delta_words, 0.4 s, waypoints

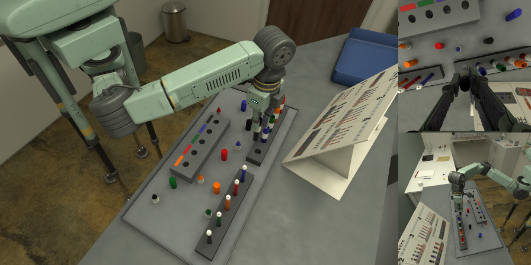R 142 546 460, 1 100 0, 69 0 73, 17. Base. Camera 707, -4 78 62, 100 5 0

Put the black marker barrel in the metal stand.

R left 100 down 19 away 96 tipaway 0 close 9 B500500500
